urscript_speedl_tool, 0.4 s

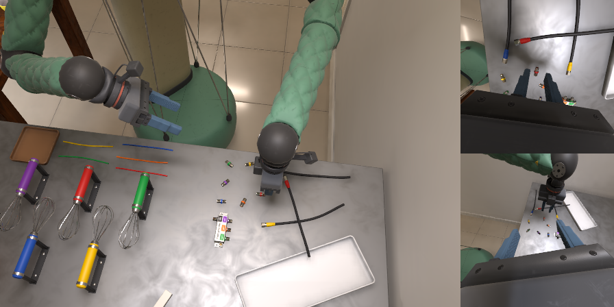R -126 748 514, 82 57 -6, 13 -30 -94, 75. L 99 945 440, 0 100 0, -15 0 -99, 29. Camera 1814, 0 87 49, 100 0 0

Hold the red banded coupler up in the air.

speedl(in_tool([0.000, 0.000, 0.000, 0.00, 0.00, 0.00]), a=5) # right
rq_move(81) # right
speedl(in_tool([-0.047, 0.003, 0.066, 0.00, 0.00, -0.04]), a=5) # left
rq_move(187) # left
